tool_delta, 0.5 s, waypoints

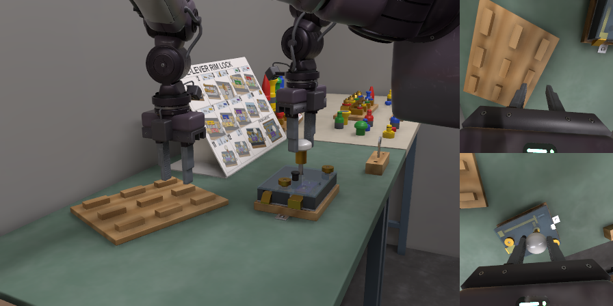R 146 240 883, 1 100 -1, 73 0 68, 43. L -106 265 770, 1 100 0, 88 -1 -48, 39. Base. Camera 1208, -1 28 96, 100 2 0

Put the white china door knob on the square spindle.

R500500500500500503490 L500500500501500500500 B500501500
